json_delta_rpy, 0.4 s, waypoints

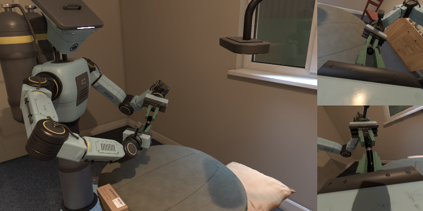R 416 -97 155, 22 97 6, 97 -21 -13, 17. L 429 -56 189, -13 -91 -39, -95 1 30, 20. Camera 609 -1131 610, -12 94 -32, 99 12 -3

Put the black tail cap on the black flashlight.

{"right": {"position": {"x": 0.1, "y": -0.2, "z": 0.8}, "rotation": {"roll": 0.2, "pitch": -0.1, "yaw": 0.0}, "grip": 0.00}, "left": {"position": {"x": -0.8, "y": 0.6, "z": -3.4}, "rotation": {"roll": -5.6, "pitch": 0.0, "yaw": 1.9}, "grip": 0.12}}
